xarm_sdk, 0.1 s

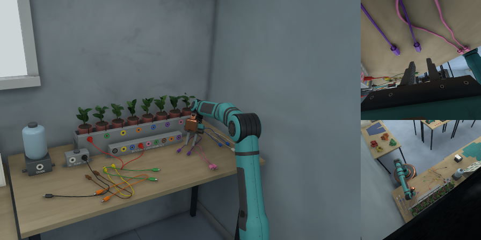R 715 -197 67, -33 55 -76, -86 -51 0, 29. Camera -440 917 910, 68 -61 -40, -65 -76 5
arm.set_servo_cartesian([714.9, -197.1, 66.9, 179.8, 40.1, -59.6])
arm.set_gripper_position(228)

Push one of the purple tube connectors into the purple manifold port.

arm.set_servo_cartesian([716.2, -196.6, 41.4, 179.7, 40.1, -59.6])
